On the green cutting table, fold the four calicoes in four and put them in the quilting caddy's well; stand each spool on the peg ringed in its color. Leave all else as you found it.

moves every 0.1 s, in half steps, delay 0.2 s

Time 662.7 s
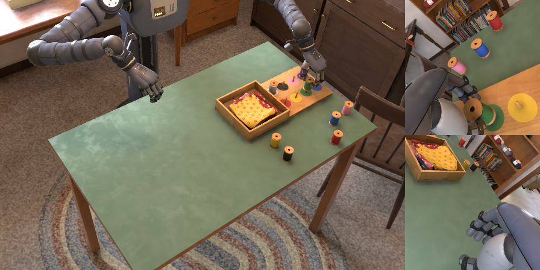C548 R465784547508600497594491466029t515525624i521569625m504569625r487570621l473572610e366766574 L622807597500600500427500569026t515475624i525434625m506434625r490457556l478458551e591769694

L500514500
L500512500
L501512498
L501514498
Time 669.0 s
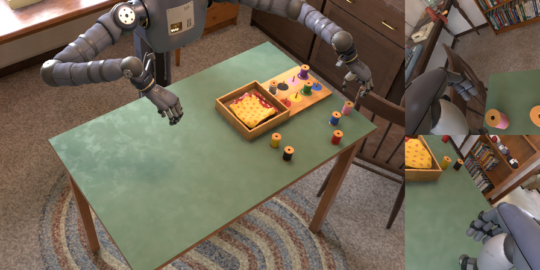C548 R483784521508600497594491466029t515525624i521569625m504569625r487570621l473572610e384766548 L660797573500600500406500535052t515487624i524420626m507420625r490460566l479461560e608764657

L504552501
L502552501
L502546501
L500542500
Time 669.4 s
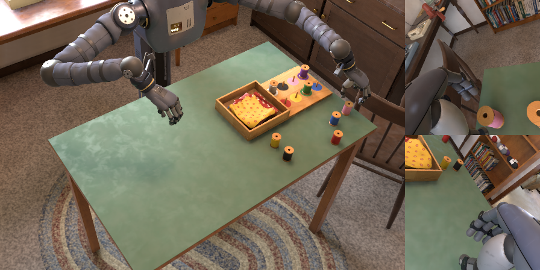C548 R483784521508600497594491466029t515525624i521569625m504569625r487570621l473572610e384766548 L661807573500600500406500535052t515487624i524420626m507420625r490460566l479461560e607768657

L500532500
L499520502
L500510500
hold
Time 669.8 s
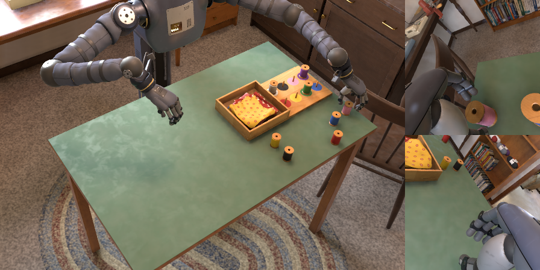C548 R483784521508600497594491466029t515525624i521569625m504569625r487570621l473572610e384766548 L661815573500600500406500535052t515487624i524420626m507420625r490460566l479461560e606771657

hold
Lt500496500i500504500m500504500
Lt500488500i500512500m500512500
Lt500488500i500512500m500512500
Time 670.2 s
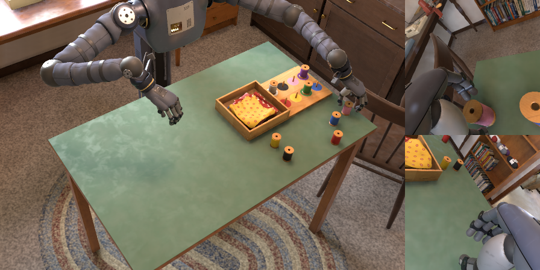C548 R483784521508600497594491466029t515525624i521569625m504569625r487570621l473572610e384766548 L661816573500600500406500535052t515487624i524420626m507420625r490460566l479461560e606772657

Lt500489500i500512500m500511500
Lt500497500i500506500
Lt500500499i500501499m500501499
Lt501494498i499502498m500502498r500500499l500500499
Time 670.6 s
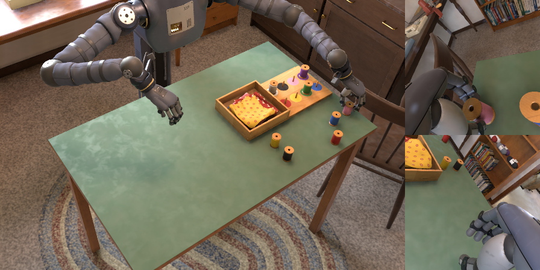C548 R483784521508600497594491466029t515525624i521569625m504569625r487570621l473572610e384766548 L661816573500600500406500535028t515476625i524432626m507433626r490460566l479461560e606772657

Lt502488497i499504498m499503498r500500497l501500497
Lt501487497i499505499m499504498
Li499506499m500505499r500500497l501500497
Li499507499r500500497l501500497
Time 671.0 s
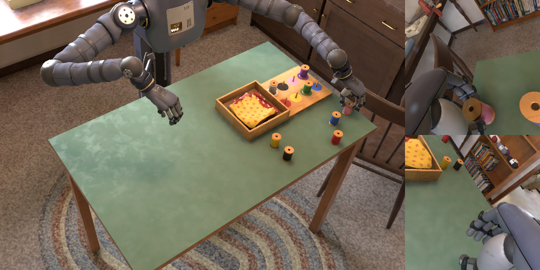C548 R483784521508600497594491466029t515525624i521569625m504569625r487570621l473572610e384766548 L661816573500600500406500535027t515475624i524433625m506433625r490460564l479461558e606772657

Lt501490498
Lr500500497l500500498
hold
Lr500499497l500499498
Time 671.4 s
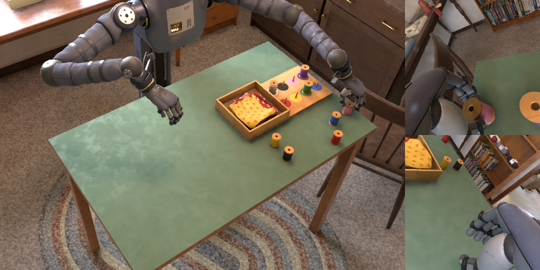C548 R483784521508600497594491466029t515525624i521569625m504569625r487570621l473572610e384766548 L661816573500600500406500535027t515475624i524433625m506434625r490460561l479461555e606772657

hold
hold
Lr500499498l500499499
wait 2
L499492502500502500500r499498499l500499499
L499482502500504500500
L497468503500504500500
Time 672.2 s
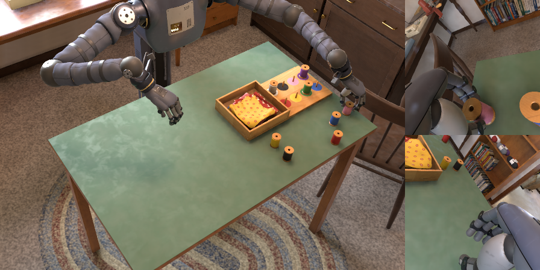C548 R483784521508600497594491466029t515525624i521569625m504569625r487570621l473572610e384766548 L661816573500600500406500535027t515475624i524433625m507434625r490459557l479459552e606772657

L492460506500504500500
L485452514500504500500e511472523
L476448521499504502500e511476529
L467446529499504502500e510480537
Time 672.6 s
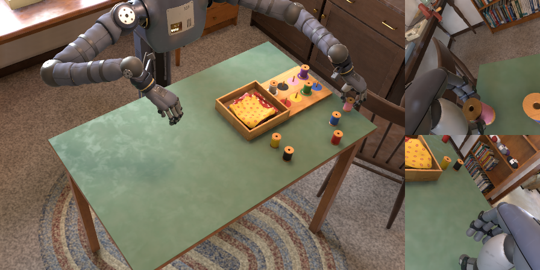C548 R483784521508600497594491466029t515525624i521569625m504569625r487570621l473572610e384766548 L660810574500600500407500537027t515475624i524433625m507434625r490457556l478458551e607770659

L459452533502504501500e508480543
L455458538502504501500
L453464539499504502500
L450470542500506500500
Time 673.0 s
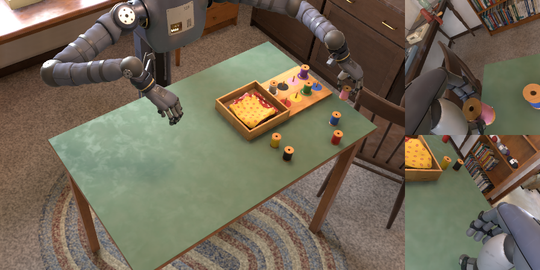C548 R483784521508600497594491466029t515525624i521569625m504569625r487570621l473572610e384766548 L653799580500600500408500540027t515475624i523433625m507434625r490457556l478458551e609765667

L449476544
L446482545501504503500
L444486546501504503500
L444492546501504503500
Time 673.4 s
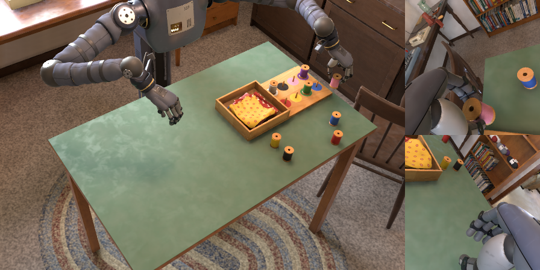C548 R483784521508600497594491466029t515525624i521569625m504569625r487570621l473572610e384766548 L643792588501600500410501543027t515475624i524433625m507434625r490457556l478458551e610763678

L444496546501504503500
L443500548501504503500
L443504548500506500500
L444512546t500489498
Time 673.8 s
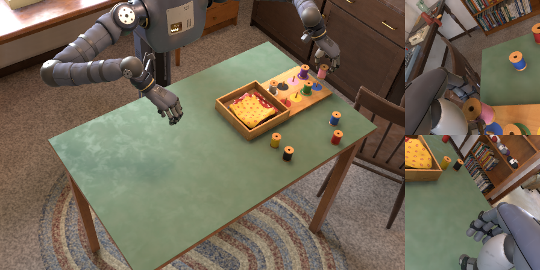C548 R483784521508600497594491466029t515525624i521569625m504569625r487570621l473572610e384766548 L631789598500600500411500546027t515475624i523433625m507434625r490457556l478458551e609761688

L446520545501504503500
L452528541501504503500
L456534536500504500500
L468538527500504500500
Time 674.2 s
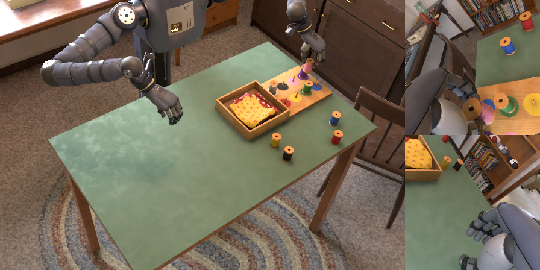C548 R483784521508600497594491466029t515525624i521569625m504569625r487570621l473572610e384766548 L619791608500600500413500549027t514475624i523433625m507434625r490457556l478458551e607759699

L479540518
L489536509501500503500
L495526502
L500514500
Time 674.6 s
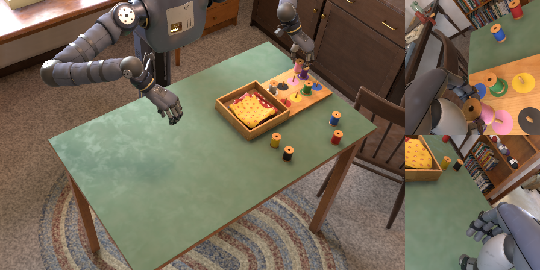C548 R483784521508600497594491466029t515525624i521569625m504569625r487570621l473572610e384766548 L612798614500600500414500551027t514475624i523433625m507434625r490457556l478458551e604758707

hold
hold
hold
L498504499
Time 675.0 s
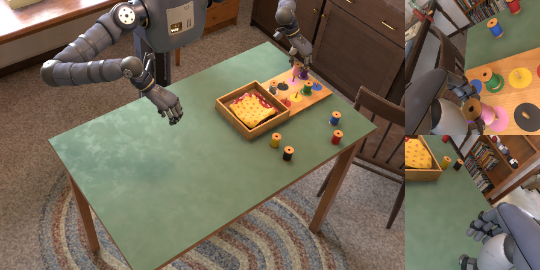C548 R483784521508600497594491466029t515525624i521569625m504569625r487570621l473572610e384766548 L611802614499600500414499551027t514475624i523433625m507434625r490457556l478458551e604759707

L494506498499500497500
L494508498
L496510499
L500512500
L500514500
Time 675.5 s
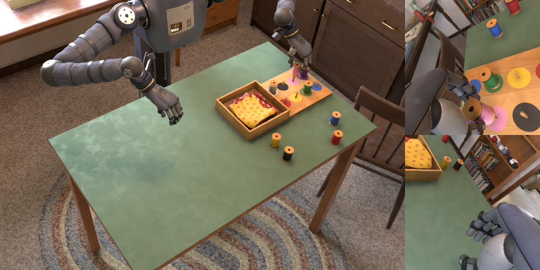C548 R483784521508600497594491466029t515525624i521569625m504569625r487570621l473572610e384766548 L610802614500600500414500551027t514475624i523433625m507434625r490457556l478458551e604759707

L500514500
L500514500
L500514500
L500514500
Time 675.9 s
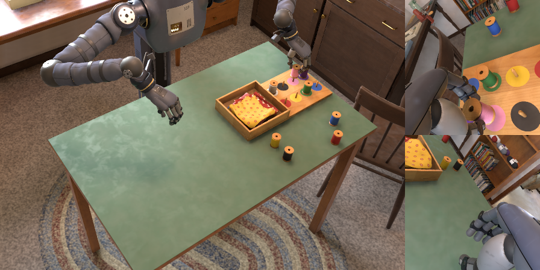C548 R483784521508600497594491466029t515525624i521569625m504569625r487570621l473572610e384766548 L610805614500600500414500551027t514475624i523433625m507434625r490457556l478458551e604760707

L500514500
L500514500
L500514500
L500514500
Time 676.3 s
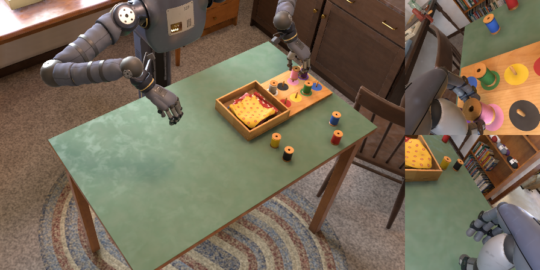C548 R483784521508600497594491466029t515525624i521569625m504569625r487570621l473572610e384766548 L610807614500600500414500551027t514475624i523433625m507434625r490457556l478458551e604760707

L500514500
L500514500
L500514500
L499512502
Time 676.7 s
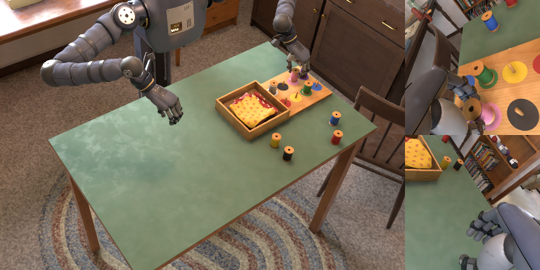C548 R483784521508600497594491466029t515525624i521569625m504569625r487570621l473572610e384766548 L610810614500600500414500550027t514475624i523433625m507434625r490457556l478458551e604761707

L499508502
L500504500
hold
hold
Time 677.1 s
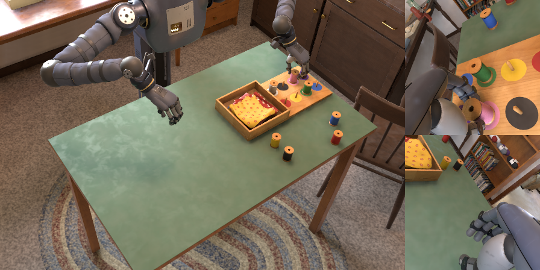C548 R483784521508600497594491466029t515525624i521569625m504569625r487570621l473572610e384766548 L610812614500600500414500551027t514475624i523433625m507434625r490457556l478458551e604761707

Lt501492499i500504499m500504499
Lt500498500i500501500m500501500
Lt500501500i500499500m500499500
Lt500502500i500497500m500498500
Lt500503500i500496500m500496500
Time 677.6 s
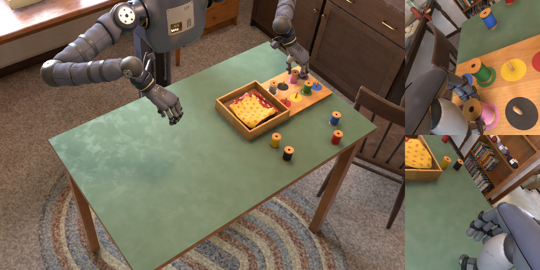C548 R483784521508600497594491466029t515525624i521569625m504569625r487570621l473572610e384766548 L610812614500600500414500551028t514476624i524433626m507433626r490457556l478458551e604761707

Lt500504500i500495500m500495500
Lt501509500i500490500m500488500r500503503l500501501
Li500491500r500502506l501502505
Lr500501505l500502504
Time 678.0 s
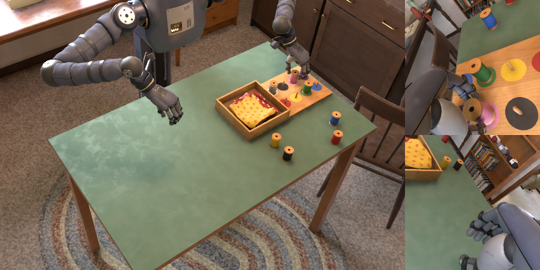C548 R483784521508600497594491466029t515525624i521569625m504569625r487570621l473572610e384766548 L610812614500600500414500551037t514480624i524428626m507428626r490457556l478458551e604761707

Lr500500503l500500504
Lr500500502l500501504
Lr500500502l501501504
L500500500r500500502
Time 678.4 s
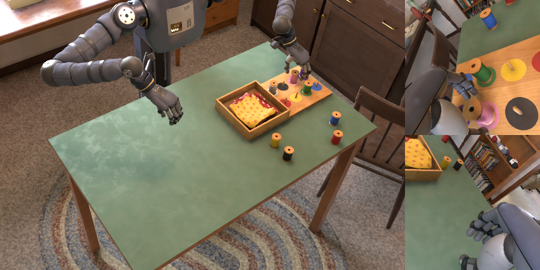C548 R483784521508600497594491466029t515525624i521569625m504569625r487570621l473572610e384766548 L610812614500600500414500551052t515486624i524420626m507419626r490460562l478460556e604761707

L500494500r500500502
L500484500r500500502
L500474500r500500502
L497472501
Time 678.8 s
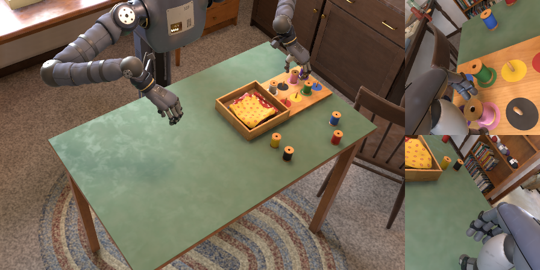C548 R483784521508600497594491466029t515525624i521569625m504569625r487570621l473572610e384766548 L610811614500600500414500550052t515487624i524420626m507419626r490460564l479461559e604761707

L499482502
hold
hold
hold
